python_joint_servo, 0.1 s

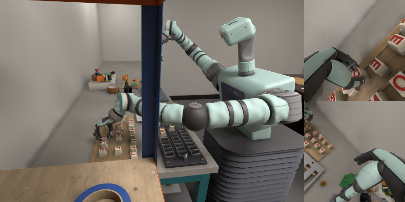R joints 140 105 -85 113 132 -104 71, 468 -340 324, 0 0 -100, 100 0 0, 81, tips 13 -10 103, 18 89 104, 3 90 105. L joints 99 23 -70 49 74 -72 72, 744 20 32, 4 0 -100, -100 3 -4, 19, tips 13 -24 104, 18 -55 105, 3 -56 105. Torso joints 139. Base. Camera 637 689 470, -14 -92 -37, -99 15 2
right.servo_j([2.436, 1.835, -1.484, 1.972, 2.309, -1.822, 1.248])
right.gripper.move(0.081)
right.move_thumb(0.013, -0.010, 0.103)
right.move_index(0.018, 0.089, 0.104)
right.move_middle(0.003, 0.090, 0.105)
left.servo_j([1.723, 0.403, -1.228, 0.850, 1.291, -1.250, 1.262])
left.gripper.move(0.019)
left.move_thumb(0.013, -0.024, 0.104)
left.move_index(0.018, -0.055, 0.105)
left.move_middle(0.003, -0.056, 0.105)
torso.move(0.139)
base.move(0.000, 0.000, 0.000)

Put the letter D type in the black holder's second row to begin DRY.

left.servo_j([1.738, 0.412, -1.217, 0.856, 1.308, -1.273, 1.258])
left.gripper.move(0.003)
left.move_thumb(0.015, -0.041, 0.098)
left.move_index(0.018, -0.043, 0.101)
left.move_middle(0.003, -0.049, 0.103)
